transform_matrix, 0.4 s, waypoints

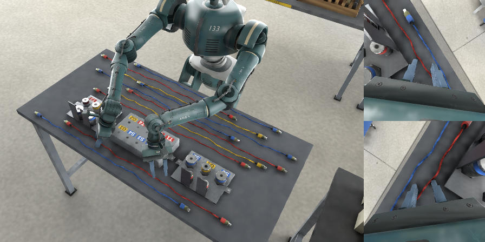R 675 -164 15, 30 -30 -91, -71 -71 1, 36. L 674 172 56, 30 31 -91, 71 -71 -1, 36. Base. Camera 1171 571 1069, -57 -35 -74, -55 83 3
right matrix: 0.640 -0.709 0.296 0.675 -0.640 -0.705 -0.304 -0.164 0.424 0.005 -0.906 0.015; gripper: 0.036
left matrix: 0.641 0.708 0.295 0.674 0.639 -0.706 0.306 0.172 0.425 -0.008 -0.905 0.056; gripper: 0.036
base: 0.000 0.000 0.000

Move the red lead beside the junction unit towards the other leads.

right matrix: 0.641 -0.709 0.293 0.675 -0.639 -0.705 -0.307 -0.165 0.424 0.009 -0.906 0.008; gripper: 0.000
left matrix: 0.641 0.708 0.295 0.675 0.639 -0.706 0.306 0.171 0.425 -0.008 -0.905 0.056
